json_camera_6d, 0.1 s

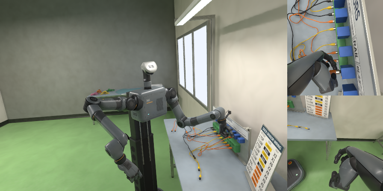R -64 456 1006, -1 81 59, 83 34 -44, 12, tips 18 26 107, 26 66 109, 6 44 75, -13 40 67. L 686 328 1390, 53 70 -48, 18 -64 -74, 0, tips 14 -37 107, 25 -58 111, 6 -45 64, -14 -43 57. Base. Camera 849, -9 -97 -22
{"right": {"position": [-0.064, 0.456, 1.006], "rotation": [0.555, -0.487, 0.675, 0.832, 0.337, -0.441], "gripper": 0.012, "thumb": [0.018, 0.026, 0.107], "index": [0.026, 0.066, 0.109], "middle": [0.006, 0.044, 0.075], "ring": [-0.013, 0.040, 0.067]}, "left": {"position": [0.686, 0.328, 1.390], "rotation": [0.827, -0.310, 0.469, 0.181, -0.643, -0.744], "gripper": 0.000, "thumb": [0.014, -0.037, 0.107], "index": [0.025, -0.058, 0.111], "middle": [0.006, -0.045, 0.064], "ring": [-0.014, -0.043, 0.057]}, "base": [0.000, 0.000, 0.000]}

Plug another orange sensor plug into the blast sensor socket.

{"right": {"position": [-0.063, 0.456, 1.005], "rotation": [0.555, -0.487, 0.674, 0.832, 0.338, -0.441], "gripper": 0.013, "thumb": [0.018, 0.026, 0.107], "index": [0.026, 0.067, 0.109], "middle": [0.006, 0.044, 0.074], "ring": [-0.013, 0.040, 0.068]}, "left": {"position": [0.696, 0.319, 1.383], "rotation": [0.813, -0.355, 0.461, 0.132, -0.659, -0.741], "gripper": 0.000, "thumb": [0.020, -0.056, 0.095], "index": [0.023, -0.033, 0.093], "middle": [0.006, -0.045, 0.063], "ring": [-0.014, -0.043, 0.056]}, "base": [0.000, 0.000, 0.000]}
